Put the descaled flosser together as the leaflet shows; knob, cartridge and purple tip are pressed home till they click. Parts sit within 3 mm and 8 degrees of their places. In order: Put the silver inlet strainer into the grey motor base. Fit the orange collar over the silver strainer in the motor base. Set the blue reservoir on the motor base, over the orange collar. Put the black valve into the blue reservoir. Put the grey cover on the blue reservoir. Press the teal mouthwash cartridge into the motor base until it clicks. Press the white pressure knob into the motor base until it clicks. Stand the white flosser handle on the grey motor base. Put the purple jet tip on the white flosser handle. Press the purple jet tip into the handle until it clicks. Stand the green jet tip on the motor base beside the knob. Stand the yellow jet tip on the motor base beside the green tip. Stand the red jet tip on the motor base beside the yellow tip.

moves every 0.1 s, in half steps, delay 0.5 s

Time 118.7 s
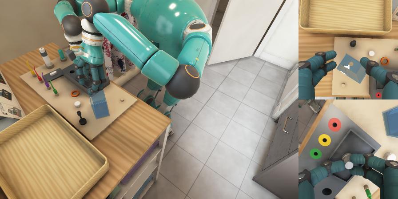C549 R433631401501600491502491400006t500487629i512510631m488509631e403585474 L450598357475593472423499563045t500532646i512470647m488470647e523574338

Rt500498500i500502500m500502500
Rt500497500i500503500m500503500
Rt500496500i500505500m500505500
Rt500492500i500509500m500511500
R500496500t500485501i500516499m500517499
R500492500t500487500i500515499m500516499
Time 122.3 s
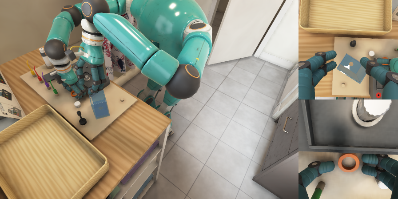C549 R420645388501600500583500445045t500468629i512530630m488530631e409590462 L450598357475593472423499563045t500532646i512470647m488470647e523574338

hold
Ri500495500m500495500
Ri500495500m500495500
Rt500502500i500495500m500495500
Rt500497500i500495500m500495500
Rt500498500i500499500m500499500
Rt500501499m500499499
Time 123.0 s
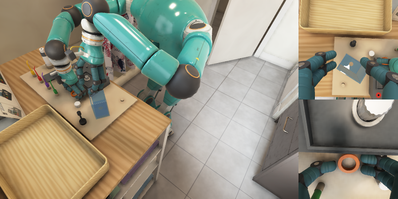C549 R420645388501600500583499445035t500474629i512526630m488527631e409590462 L450598357475593472423499563045t500532646i512470647m488470647e523574338

Ri500500499
Rt500504499i500498499m500498499
R500488500m500497499
R500466500
R503442502
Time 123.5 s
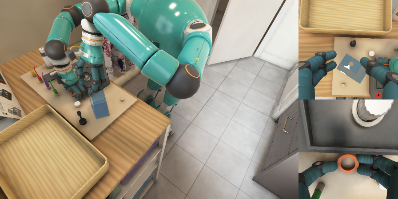C549 R420645388501600500583499445032t500473629i512522631m488522631e409590462 L450598357475593472423499563045t500532646i512470647m488470647e523574338

R507424504500502500500
R519426516500506500500
R539446532500510500500
R547474539500510500500e487484522
R539494532500508500500
R524504519501506498500
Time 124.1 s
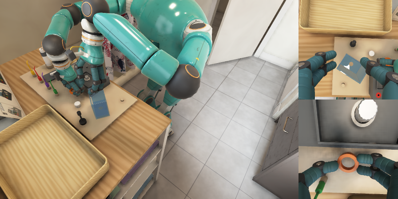C549 R420636388501600500583499445030t500475629i512522630m488522630e409584462 L450598357475593472423499563045t500532646i512470647m488470647e523574338

hold
R502502501
hold
hold
R508500510503500507500
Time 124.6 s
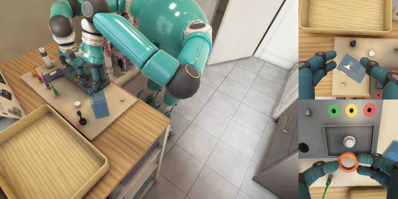C549 R429626395500600499579500439030t500475629i512522630m488522630e407581467 L450598357475593472423499563045t500532646i512470647m488470647e523574338

R516500516508500514500
R518498517509500512500e506482494
R515500514507500509500e505478496
R507514509e501482503
R501530503
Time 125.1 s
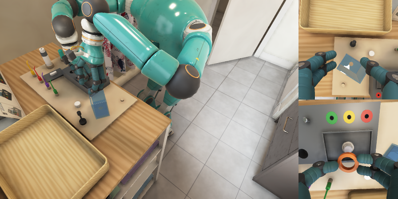C549 R431627397499600501578501438030t500475629i512522630m488522630e407581467 L450598357475593472423499563045t500532646i512470647m488470647e523574338

R500526500
R500518500
R500510500
R500506500
hold
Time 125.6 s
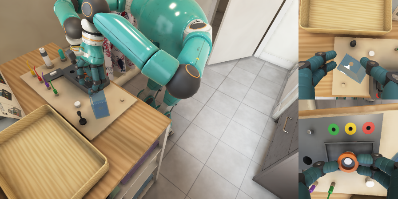C549 R433629400492600506578510438030t500475629i512522630m488522630e408577466 L450598357475593472423499563045t500532646i512470647m488470647e523574338

hold
hold
Rt500501500i500499500m500499500 Lt500508500i500492500m500492500
R500498500t500501500i500499500m500499500 Lt500516500i500483500m500483500
Rt500498500i500502500m500502500 Lt500515500
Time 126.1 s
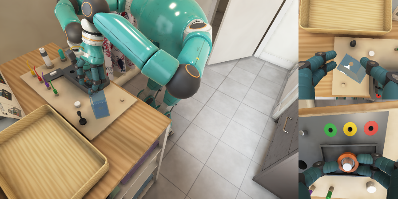C549 R433633400492600505578509438030t500475629i512522630m488522630e407579466 L450598357475593472423499563045t500532646i512470647m488470647e523574338

R500498500t500497500i500503500m500503500 L500500500500498500500
R500496500t500495500i500505500m500505500 L500504504504492498500e496492502
R500490500t500495500i500507500m500507500 L500510507505482496500e495482504
R497474505 L499514509508474495500e488476509
R493458517498502499500 L500516512510468494500e488476509
R485448540498504499500 L500518512511468493500e488478509
R478448564499504497500 L500520512511468493500e489480507
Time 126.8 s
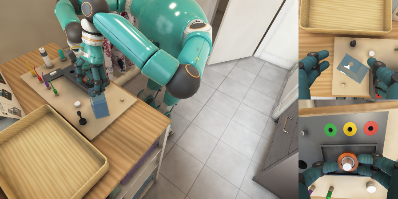C549 R433632400492600505578509438032t500474629i512523630m488523630e407579466 L450598357475593472422499563075t500547646i512454647m488454647e523574338

R473446577498504496500e473456584 L500516512512466495500e492480505
R472454583499506495500e476452595 L502518513512466495500e494484506
R471456585499506495500e480464597 L503518511511466497500e497482505
R469460588498506496500 L501520510513466498500e499484506
R469462591498506496500 L501518510513468498500
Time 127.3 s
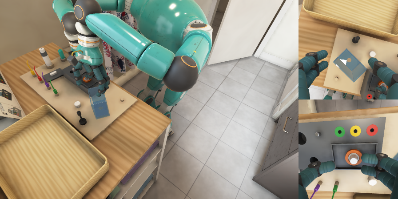C549 R431623406493600505577508437044t500469629i512530630m488530631e404574474 L450603360488596475408499540078t500548646i512453647m488453647e520567340

R469468591499506495500 L501520510513468498500
R470472587499506495500 L501518510513466501500
R473482581499504497500 L502520508513466501500
R479498562499504497500 L503520507511468502500
R485508540 L500520507511470502500
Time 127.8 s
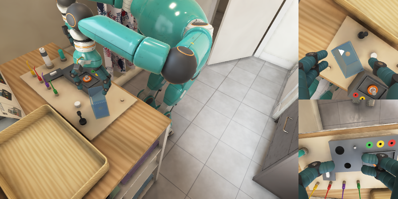C549 R423610430497600502574503432044t500468629i512530630m488530631e399565501 L451608363498599484400499508078t500548646i512453647m488453647e519564342

R493510519 L500516504511474502500
R497504505 L500512500508482502500
L501506498503492502500
L502502501
hold
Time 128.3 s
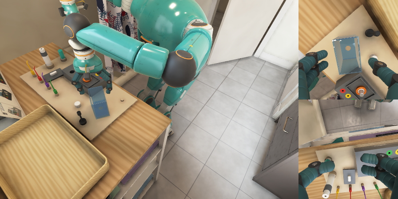C549 R416606450501600500570499429044t500468629i512530630m488530631e402565523 L451613366500600496403499477078t500548646i512453647m488453647e520567341

hold
L498516499500498500500t500496500i500504500m500504500
L498532499t500494500
L498538499t500478497i500516499m500516499
L498530499t500495500i500504500m500504500
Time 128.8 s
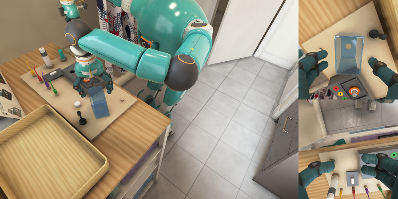C549 R416607452501600500571499429044t500468629i512530630m488530631e402565524 L451616366499600500406500466078t500548646i512453647m488453647e521568340

L500516500t500503500i500499500m500499500
L500506500500498500500t500510501
Lt500506500
Lt500502500i500499500m500499500
Lt500495500i500504500m500504500
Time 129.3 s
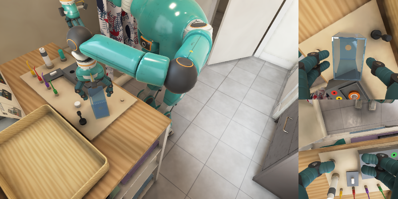C549 R416607452501600500570499429044t500468629i512530630m488530631e402565524 L451622366499600500406500466057t500535645i512462646m488462646e521572339

Lt500495500i500505500m500505500
Lt500495500i500505500m500505500
Lt500495500i500505500m500505500
Lt500495500i500505500m500505500
Lt500495500i500505500m500505500
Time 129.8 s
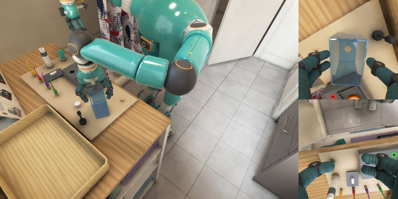C549 R416607452501600500571499429044t500468629i512530630m488530631e402565524 L451623366499600500406500465067t500543646i512459647m488459647e521572339

Lt500497500i500502500m500502500
Lt500491498i500506499m500506499
Lt500485497i500511498m500511498
Lt500483496i500513498m500513498
L500496500t500482496i500514497m500514497
L498476503500496500500i500515497m500515497
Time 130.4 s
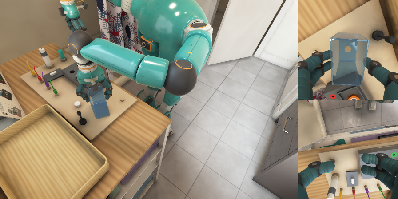C549 R416607452501600500571499429044t500468629i512530630m488530631e402565524 L451623366499600500406500465055t500536646i512464647m488464647e521572339

L494454510500490500500
L483442529500482500500
L474438547500474500500
Re500500500 L465440563500472500500e451460536
L458446571500470500500
L457458577500470500500
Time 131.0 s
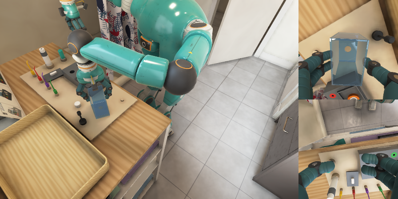C549 R416607452501600500571499429044t500468629i512530630m488530631e402565524 L451620367499600500407499463053t500535645i512465646m488465646e520570340

L455468580500470500500
L455484580500470500500
L457498572500472500500
L469516552502478501500
L484528528502486501500
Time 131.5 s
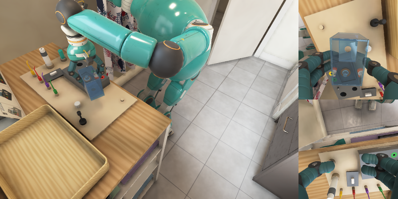C549 R416607452501600500570500429044t500468629i512530630m488530631e402565524 L442604382499600500419500441053t500535645i512465646m488465646e506560350

L495522509500492500500
hold
hold
hold
L506512501496502514500
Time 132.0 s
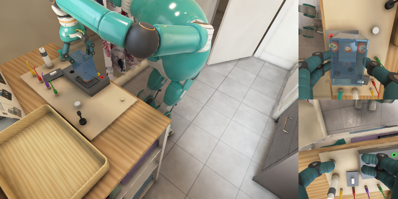C549 R415607452501600500570499429044t500468629i512530630m488530631e402565524 L432603399499600501435500424053t500535645i512465646m488465646e495558360

L511524504493502524500
L511522504495500516500
L506512501
L506506501500500500500
L509502501
